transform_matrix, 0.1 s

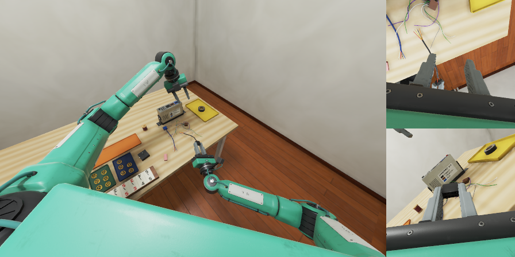R 523 73 106, 89 46 4, 42 -77 -48, 25. L 701 193 262, 6 -32 -95, 39 -87 32, 46. Camera 133 17 684, 65 14 -75, 21 -98 0
right matrix: 0.187 0.420 0.888 0.523 -0.444 -0.771 0.458 0.073 0.876 -0.480 0.042 0.106; gripper: 0.025
left matrix: 0.921 0.386 0.057 0.701 0.383 -0.866 -0.320 0.193 -0.074 0.317 -0.946 0.262; gripper: 0.046

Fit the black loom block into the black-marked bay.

right matrix: 0.259 0.428 0.866 0.532 -0.541 -0.678 0.497 0.079 0.800 -0.597 0.056 0.132; gripper: 0.000
left matrix: 0.927 0.375 0.027 0.694 0.361 -0.869 -0.339 0.191 -0.104 0.324 -0.940 0.272
